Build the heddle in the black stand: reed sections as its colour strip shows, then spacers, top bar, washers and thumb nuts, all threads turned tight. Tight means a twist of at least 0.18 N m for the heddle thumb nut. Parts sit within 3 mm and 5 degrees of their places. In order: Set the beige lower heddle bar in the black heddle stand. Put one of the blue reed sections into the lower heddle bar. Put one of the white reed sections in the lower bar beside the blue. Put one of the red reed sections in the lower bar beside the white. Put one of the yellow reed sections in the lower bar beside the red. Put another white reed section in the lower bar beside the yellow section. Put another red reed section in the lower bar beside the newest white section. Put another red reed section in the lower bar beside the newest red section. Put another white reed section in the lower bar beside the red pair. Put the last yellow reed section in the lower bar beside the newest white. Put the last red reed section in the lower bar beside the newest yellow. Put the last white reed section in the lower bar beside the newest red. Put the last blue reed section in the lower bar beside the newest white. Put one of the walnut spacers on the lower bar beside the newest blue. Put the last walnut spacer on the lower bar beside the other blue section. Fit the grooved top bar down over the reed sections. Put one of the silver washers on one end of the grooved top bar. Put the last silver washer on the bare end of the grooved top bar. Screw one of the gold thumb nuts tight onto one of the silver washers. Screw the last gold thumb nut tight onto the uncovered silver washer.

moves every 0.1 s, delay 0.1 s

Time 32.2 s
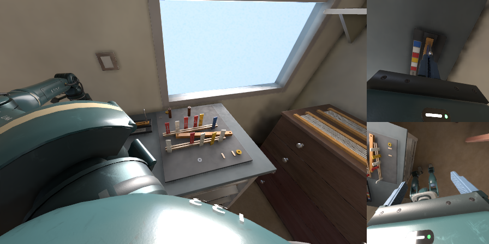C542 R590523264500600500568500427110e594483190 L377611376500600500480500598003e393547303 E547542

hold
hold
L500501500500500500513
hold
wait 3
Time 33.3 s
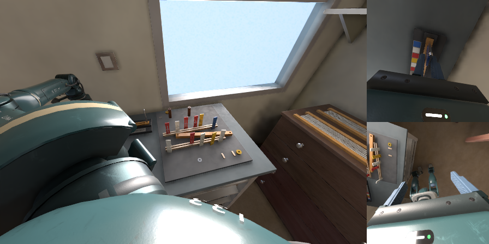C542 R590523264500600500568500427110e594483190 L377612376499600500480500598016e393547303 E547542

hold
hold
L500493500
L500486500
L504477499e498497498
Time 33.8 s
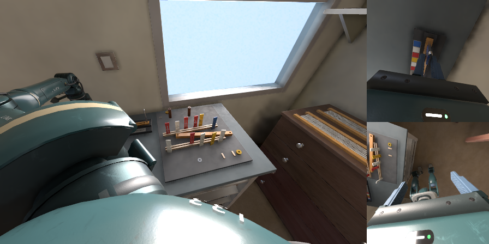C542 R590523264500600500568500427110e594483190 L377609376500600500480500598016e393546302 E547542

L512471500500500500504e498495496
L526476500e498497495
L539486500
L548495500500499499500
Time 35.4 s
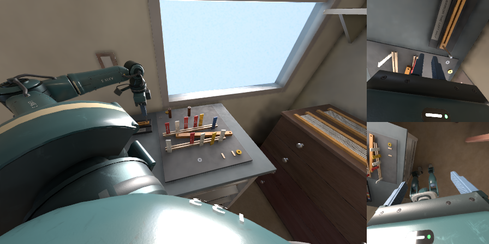C542 R590524264500600500568500427110e594483190 L457599374499600500476500597020e403543321 E547542

L555500500500500499500
L555500500
L553501499
L548504499
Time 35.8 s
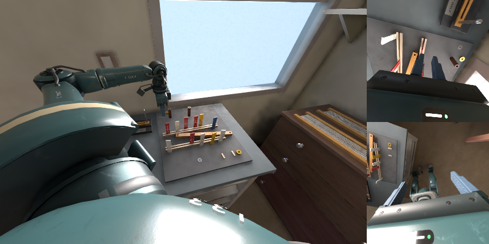C542 R590524264500600500568500427110e594483190 L480599374500600500476500597020e416541334 E547542

L542508499
L526512500
L511512500
L503508500
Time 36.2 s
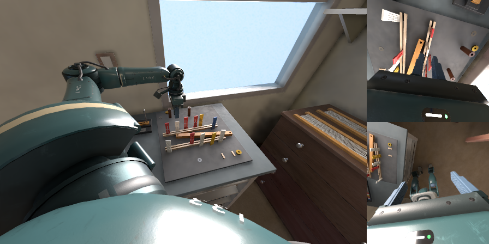C542 R590524264500600500568500427110e594483190 L492604373500600500476500597020e425541340 E547542

hold
hold
hold
hold
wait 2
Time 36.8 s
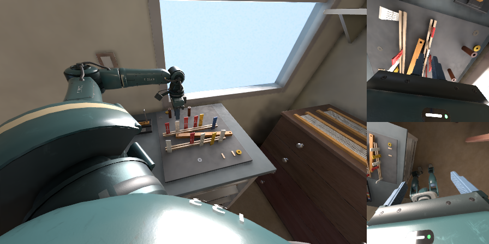C542 R590524264500600500568500427110e594483190 L493604373500600500476500597020e425541341 E547542

L500505500
L499512500
L499519500
L499523500
L500521500
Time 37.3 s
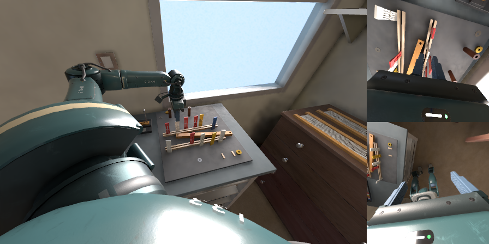C542 R590524264500600500568500427110e594483190 L492610373500600500476500597020e426543341 E547542

L500515500
L500507500
hold
hold
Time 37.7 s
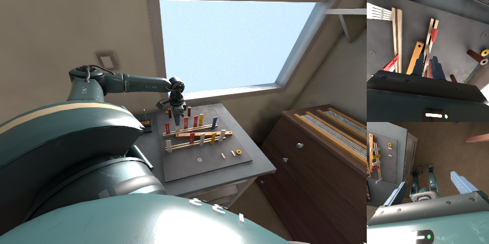C542 R590524264500600500568500427110e594483190 L492616373500600500476500597020e426543341 E547542

L500500500500500500480
hold
hold
hold
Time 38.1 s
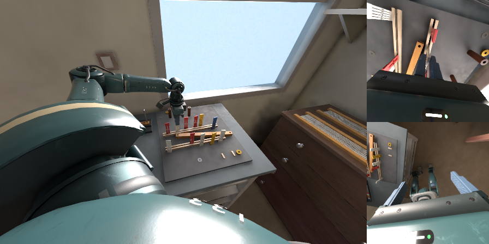C542 R590524264500600500568500427110e594483190 L492616373500600500476500597004e426543341 E547542

hold
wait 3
L500494500
L500486500
L500472500
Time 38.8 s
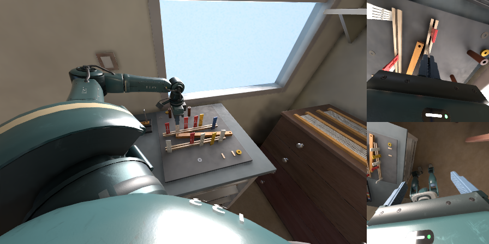C542 R590524264500600500568500427110e594483189 L492614373500600500476500597003e426543341 E547542

L500461500
L499453500
L496454500
L485463501
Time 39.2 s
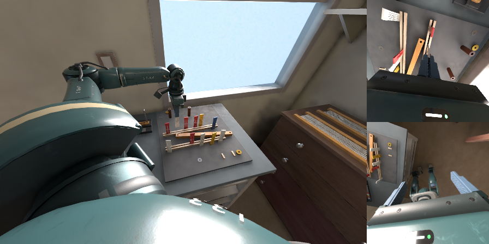C542 R590524264500600500568500427110e594483190 L492597373500600500476500597003e424541340 E547542

L473475501
L459488501
L450497501
L446503502
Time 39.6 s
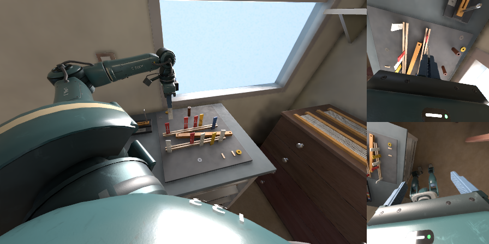C542 R590524264499600500568500427110e594483190 L478588374500600500476500597003e413541332 E547542

Re499500500 L446505502e472509471
L447507502500501500500
L447508501
L447508501
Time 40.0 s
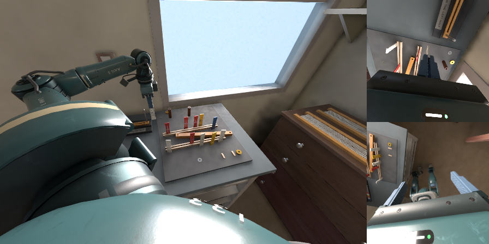C542 R590523264499600500568500427110e594483190 L455590375501600500477500597003e402544319 E547542

L447508502500501501500
L446508502e487505477
L446508502500502500500e489506479
L446508501e490505479
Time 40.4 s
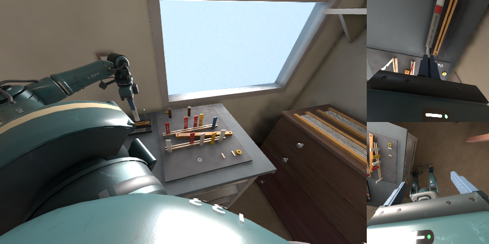C542 R590524264500600500568500427110e594483189 L432594375500600500478500598003e396546309 E547542

L446509501
L447508502
L446508502
L446508502e497501492
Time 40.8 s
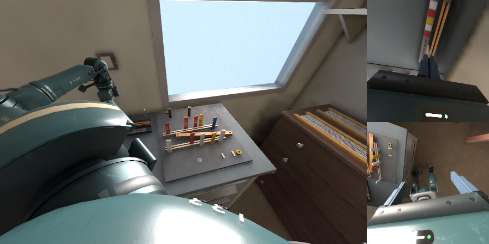C542 R590524264500600500568500427110e594483190 L409597376501600500479500598003e393546302 E547542

L447509501e499504498
L454511501
L461514501500500501500
L477515501
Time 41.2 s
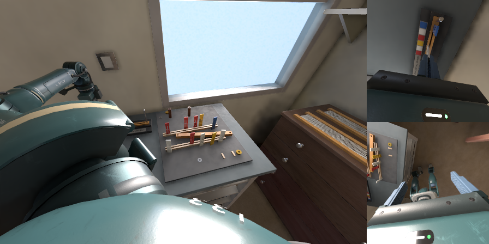C542 R590524264500600500568500427110e594483190 L388602377501600500479500598003e393547302 E547542

L490513501
L497508501
hold
L501500500
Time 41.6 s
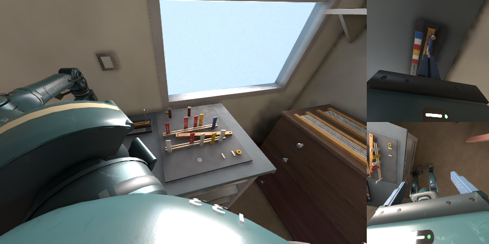C542 R590524264500600500568500427110e594483189 L383606377500600500479500598003e393548303 E547542

hold
hold
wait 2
L499501499
L498502499
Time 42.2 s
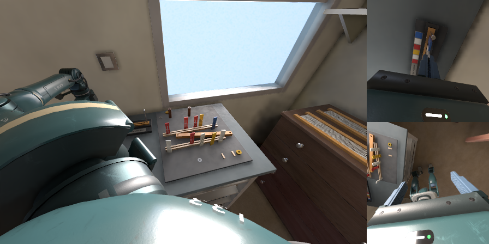C542 R590524264500600500568500427110e594483190 L383606377500600500479500598003e393548302 E547542

L498503499
L498505499
L498506500
L499505500
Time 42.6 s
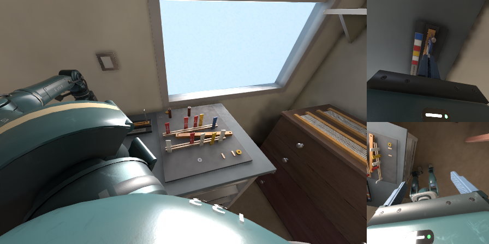C542 R590524264500600500568500427110e594483190 L382608377500600500479500598003e393548302 E547542

L500505500
L500506500
L499506500
L500505500
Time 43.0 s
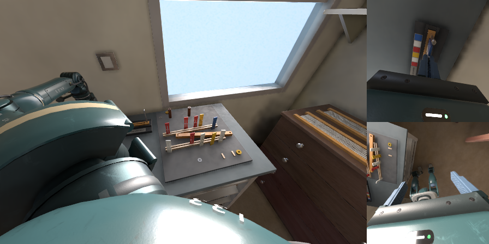C542 R590524264500600500568500427110e594483190 L382611377500600500479500598003e393548303 E547542

L500504500
hold
hold
hold
L500501500500500500513
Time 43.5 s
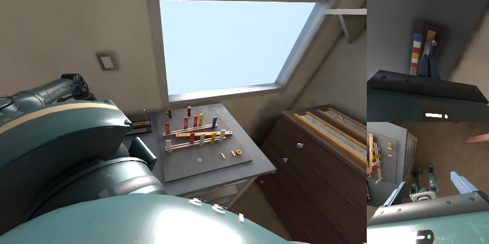C542 R590524264500600500568500427110e594483190 L382611377500600500479500598003e393548303 E547542

hold
hold
hold
hold
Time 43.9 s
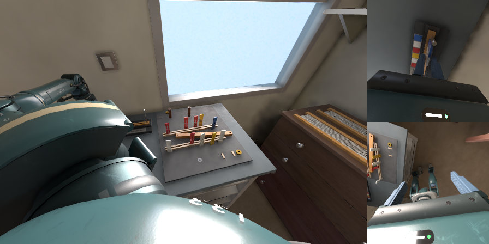C542 R590524264500600500568500427110e594483189 L382612377500600500479500598016e393549303 E547542

hold
hold
L501494500
L503487500e499499498
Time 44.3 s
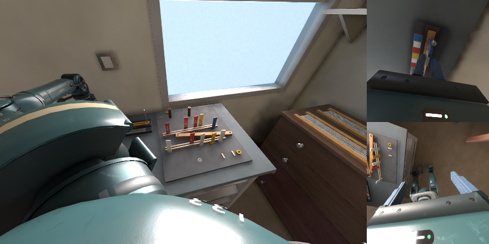C542 R590524264500600500568500427110e594483189 L382611377500600500479500598016e393548302 E547542

L511480499e498498497
L522478498500500500504e498499497
L536484498
L548492498
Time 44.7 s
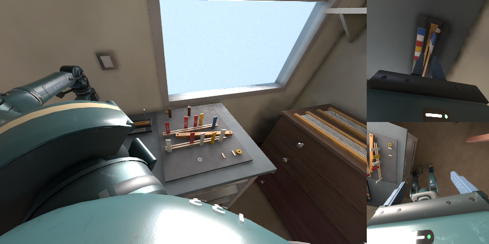C542 R590523264500600500568500427110e594483190 L391603376500600501479499598020e392548301 E547542

L553498496
L555498496
L555498497500499499500e504503510
L554498497
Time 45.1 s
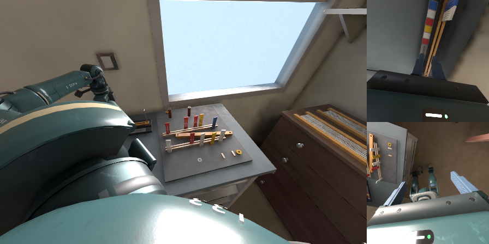C542 R590524264500600500568500427110e594483190 L415601374500600500479500598020e393547302 E547542

L553499497500498500500
L554499497
L554498497500499499500
L554498497e513499524
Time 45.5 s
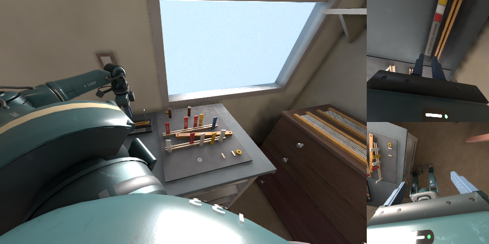C542 R590523264500600500568500427110e594483190 L438601373500600500477500597020e396546310 E547542

L554498497e516498527
L554498497e518496528
L554498496e522495530
L553498496
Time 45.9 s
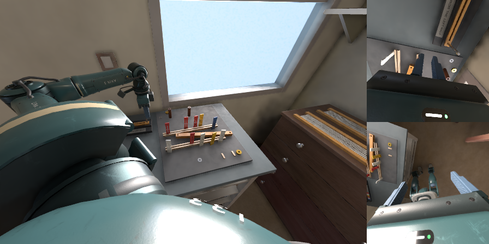C542 R590523264500600500568500427110e594483190 L461600371500600500477500597020e404544322 E547542

L548502497
L541507498
L526510499
L511511499
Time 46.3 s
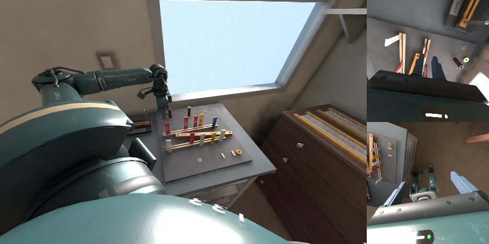C542 R590524264500600500568500427110e594483189 L478602370500600500477500597020e413542332 E547542

L502508499
hold
L500500500
hold
hold
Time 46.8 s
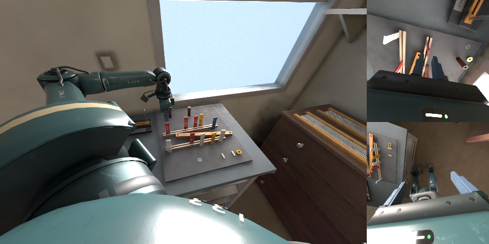C542 R590524264500600500568500427110e594483190 L479604370500600500477500597020e414542332 E547542

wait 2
L500506500500499500500
L500512501
L500519501
L500523500
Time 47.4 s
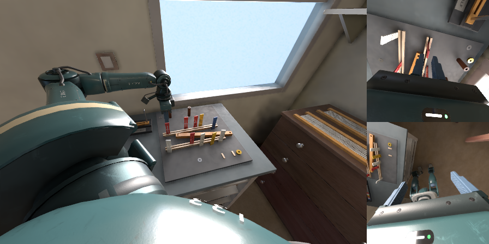C542 R590524264500600500568500427110e594483190 L479609370500600500476500597020e414542333 E547542

L500521500
L500515500
L500508500
hold
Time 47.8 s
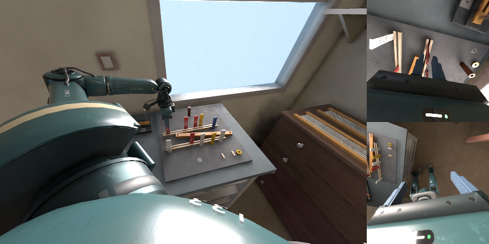C542 R590524264500600500568500427110e594483190 L479616370500600500476500597020e415542334 E547542

hold
L500500500500500500480
hold
hold
hold
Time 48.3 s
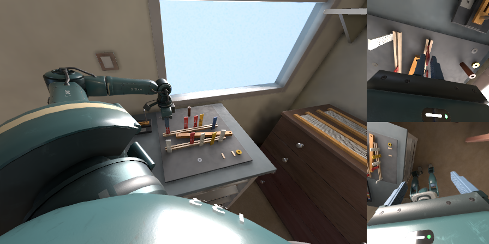C542 R590524264500600500568500427110e594483190 L479616370500600500476500597006e415543334 E547542

hold
hold
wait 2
L500494500
L499487500
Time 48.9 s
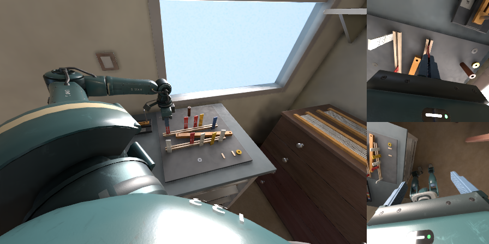C542 R590524264500600500568500427110e594483190 L479616370500600500476500597003e415542334 E547542

L495478500
L487473501
L473478502
L460487503
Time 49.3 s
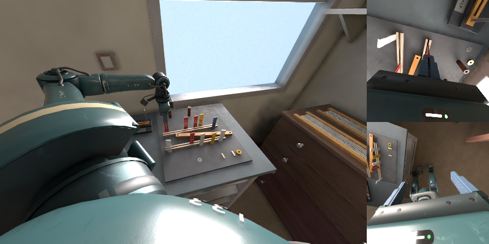C542 R590524264500600500568500427110e594483190 L475606370501600500476500597003e410542329 E547542

L452493504e476506472
L449497505500501501500e478509472
L447499505
L447499504
